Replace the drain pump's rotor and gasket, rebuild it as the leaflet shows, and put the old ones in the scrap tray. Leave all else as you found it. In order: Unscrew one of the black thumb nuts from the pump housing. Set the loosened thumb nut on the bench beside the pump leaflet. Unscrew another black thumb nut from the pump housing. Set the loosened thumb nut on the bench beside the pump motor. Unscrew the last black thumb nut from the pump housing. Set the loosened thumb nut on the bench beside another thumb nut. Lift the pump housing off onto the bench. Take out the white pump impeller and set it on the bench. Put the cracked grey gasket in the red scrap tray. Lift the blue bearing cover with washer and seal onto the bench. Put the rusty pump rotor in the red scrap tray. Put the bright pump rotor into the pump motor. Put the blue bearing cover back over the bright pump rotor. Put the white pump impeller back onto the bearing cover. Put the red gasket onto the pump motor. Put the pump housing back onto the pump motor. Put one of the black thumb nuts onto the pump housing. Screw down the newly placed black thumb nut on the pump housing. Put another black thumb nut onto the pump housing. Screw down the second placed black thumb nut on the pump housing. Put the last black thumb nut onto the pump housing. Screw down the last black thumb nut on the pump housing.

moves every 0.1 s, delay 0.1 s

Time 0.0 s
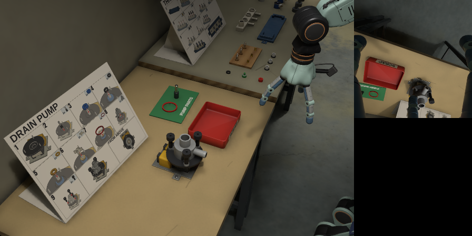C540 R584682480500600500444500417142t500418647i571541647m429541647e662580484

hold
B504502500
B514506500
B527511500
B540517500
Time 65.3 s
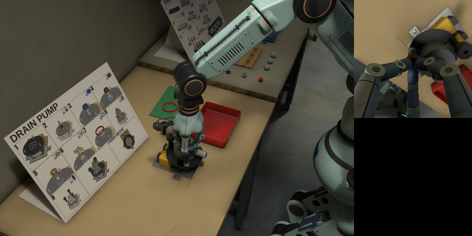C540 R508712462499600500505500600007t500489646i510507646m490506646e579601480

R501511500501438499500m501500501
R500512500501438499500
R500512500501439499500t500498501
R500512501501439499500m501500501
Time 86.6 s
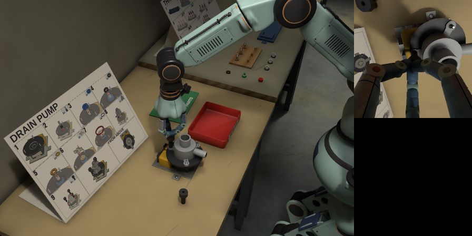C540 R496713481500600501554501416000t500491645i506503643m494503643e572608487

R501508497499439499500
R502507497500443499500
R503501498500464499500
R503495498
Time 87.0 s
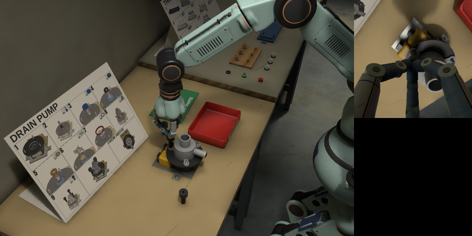C540 R496713481499600501598501482000t500490645i506503643m494502643e572608487

R502494499
Rt500499500i504504503m496504503
hold
hold
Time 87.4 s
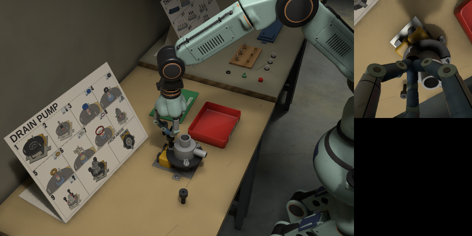C540 R496711480500600500599500488002t500490646i507504645m492504645e573607487

Rt500499501
hold
R500500500500513500500
R500500500500536500500
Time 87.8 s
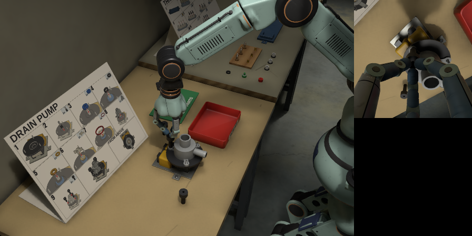C540 R496711480500600500599500485007t500488647i510506646m490506646e573607487

R500500500500554500500
R500500500500559500500
R500501500500560500500
R500501500500560500500
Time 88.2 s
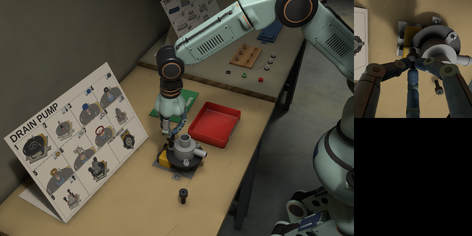C540 R496711480500600500560500420007t500488647i510506646m490506646e573607487

R500500500500560500500
R500500500500560500500
R500500500500560500500
R500501500500560500500
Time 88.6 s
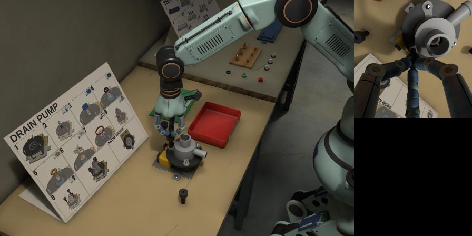C540 R496711480500600500475500403007t500488647i510506646m490506646e572607487

R500501500500560501500
R500500500500560501500
R500500500500560500500
R500500500500560500500
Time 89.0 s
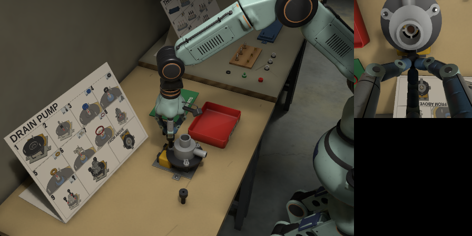C540 R496711480500600500409500459007t500488647i510506646m490506646e573607487

R500500500500560500500
R500500500500560501500
R500500500500559501500
R500500500499559500500
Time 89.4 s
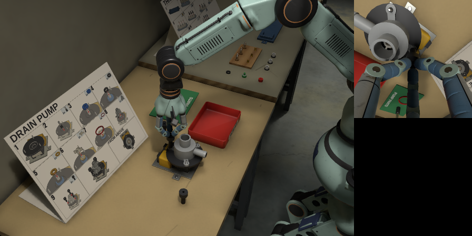C540 R496711480500600501411500546007t500488647i510506646m490506646e572607487

R500500500499560500500
R500501500500560500500
R500500500500559500500
R500500500500559500500
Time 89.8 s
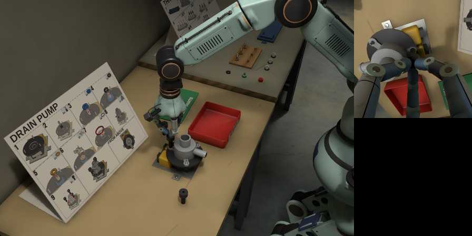C540 R496712480500600500480500598007t500488647i510506646m490506646e572608487

R500500500500560501500
R501501500501560501500
R501500500500560500500
R500500499500560500500
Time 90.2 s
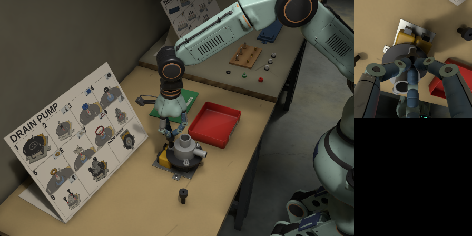C540 R496712480500600500564500577007t500488647i510506646m490506646e573607487

R499504500500547500500
R500511500500522500500
R500511500500492500500
R501511500500463499500
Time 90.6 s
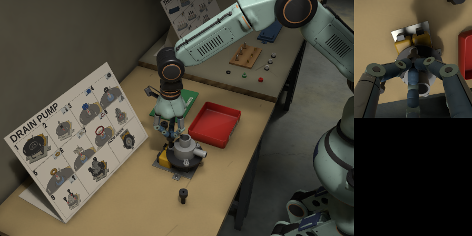C540 R496712480499600500594501535007t500489646i510506646m490506646e572608487

R501511500501445499500i501500501m500500501
R501511500501439499500
R500511501501439499500t500498501
R500511501500439499500
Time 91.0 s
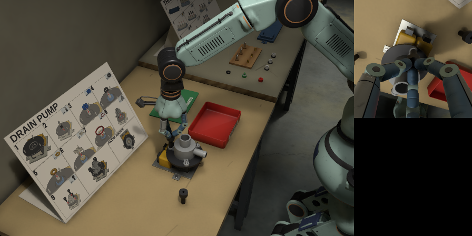C540 R496712480499600500542500591007t500489646i509506646m490506646e572608487

R500511501500438499500
R500511500501439499500i502500502m500501502
R500511500501439499500
R499511500501439499500t500498502i503500502
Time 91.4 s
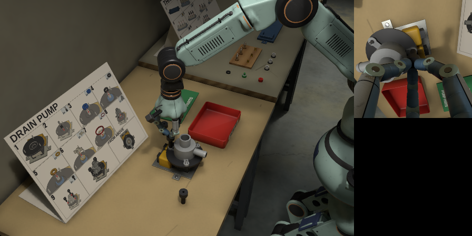C540 R496712480499600500456500590007t500489646i509506646m490505646e572608487

R499511500500439499500
R500512500500438499500
R500512500500438499500
R500512499500438499500i504501501m500502501
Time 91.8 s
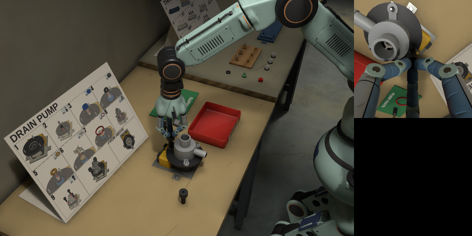C540 R496712480499600500402499521006t500489646i509505646m490505647e572608487

R499512499500439499500
R500512499500439499500
R500512499500439500500m500503502
R500512499500438500500i503501502
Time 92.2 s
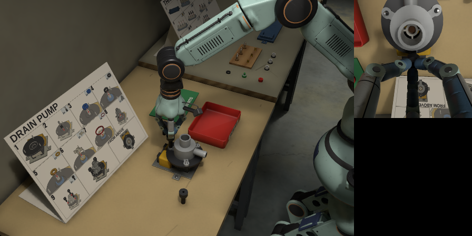C540 R496712481500600500422500437007t500489646i510505646m490505646e572608487

R500512499500438499500
R500512499500438499500
R500512499500439499500m499503501
R500512499500440499500
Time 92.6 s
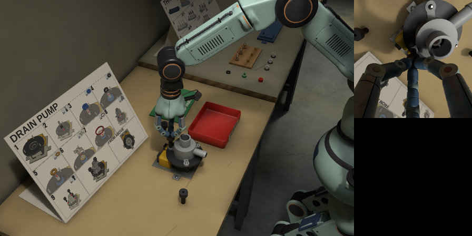C540 R496712480499600500502500400007t500489647i510505646m491505647e572608487

R500512499501439499500m499504501
R501512499501438499500t500497501
R501512500500439499500i503502502
R500512500500439498500m499504502
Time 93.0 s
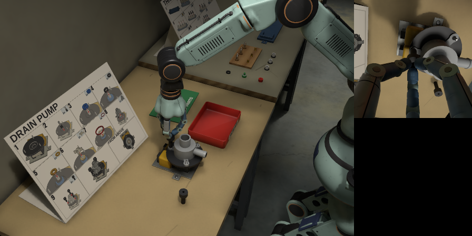C540 R496712480499600500579501439007t500488647i510505646m490505646e572608487

R500508500500452499500
R501500500500475499500
R501497500m498504502
R500497500t500501499
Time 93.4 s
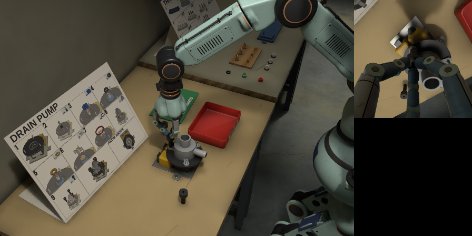C540 R496712480500600500599500488011t500486647i512506648m490507648e572608487

Rt500502499i499500499m500499499
Ri498499499m501498499
Rm501497499
R500500500500513500500
R500500500500537500500
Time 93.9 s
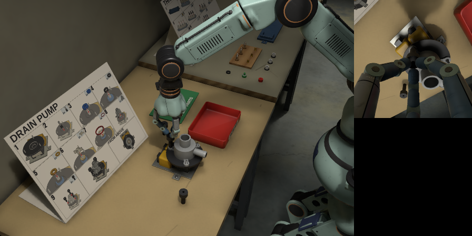C540 R496711480500600500599500489009t500488647i511506647m490507647e573607487

R500500500500554500500i499500499
R500501500500559500500
R500501500500559500500
R500501500500560500500
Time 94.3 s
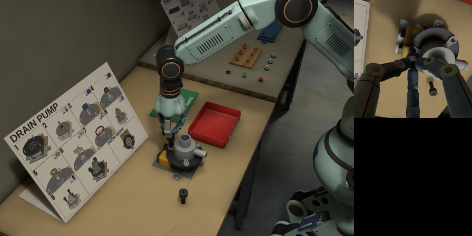C540 R496711480500600500569500428008t500488646i510506646m490506647e573607487

R500500500500561500500
R500500500500560500500
R500500500500559500500
R500500500500560500500
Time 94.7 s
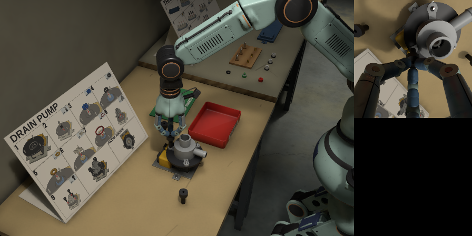C540 R496711480500600500486500401008t500488646i510506646m490506647e573607487

R500500500500560500500
R500501500500560500500
R500501500500560500500
R500500500500559500500
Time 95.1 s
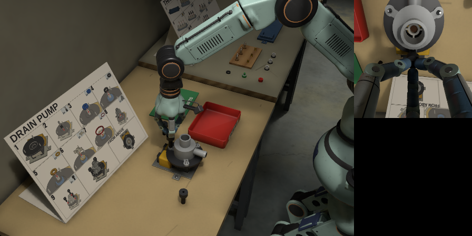C540 R496711480500600500414500449008t500488646i510506646m490506647e573607487

R501500500500560500500
R501500500500560501500
R500500500500560501500
R500500500500560500500
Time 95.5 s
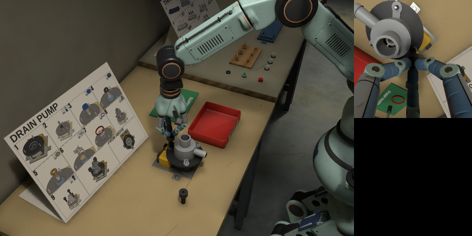C540 R496711480500600500406500535008t500488646i510506646m490506647e573607487

R500501500500560500500
R500501500500560500500
R500500500500560501500
R500500500500560501500
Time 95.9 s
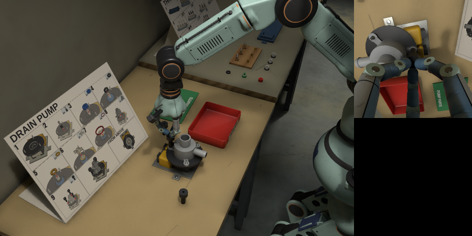C540 R496711480500600500480500598008t500488646i510506646m490506647e573607487

R500500500500560500500
R500500500500560500500
R500500500500559500500
R500500500500559501500
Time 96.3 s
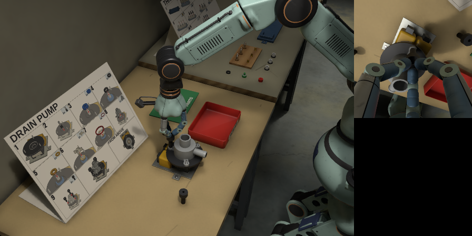C540 R496711480500600500555500583008t500488646i510506646m490506647e573607487

R500504500500546501500
R500511500500523500500
R500512500500493500500
R500512500500463499500
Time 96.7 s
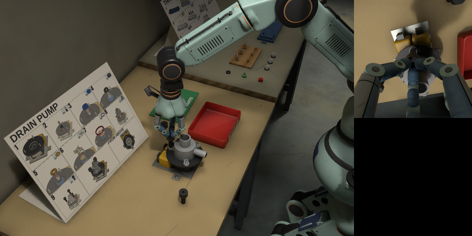C540 R496712480500600500594500534007t500488646i510506646m491506646e572608487

R500511500501445499500m499500501
R499511500501440499500i501500501
R500511500500439499500t500500501
R500511500500439499500i501499501m499499501
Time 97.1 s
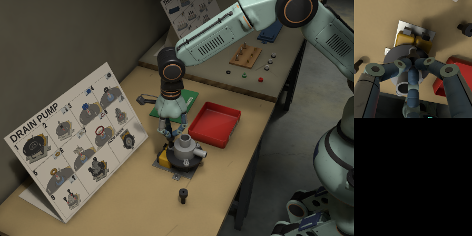C540 R496712480499600500552500586007t500489646i509507646m490506646e572608487

R500511500501439499500
R500511500501439499500
R500511500500439499500i502498501m499499501
R500511500500439499500
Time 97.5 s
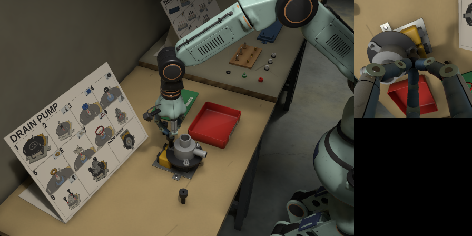C540 R496712480499600500466500594007t500489646i509507646m490506646e572608487

R499512500501438499500t500499501
R499512500501439499500t500498502i503498502
R500512500500438499500
R500512500500439499500i504498502
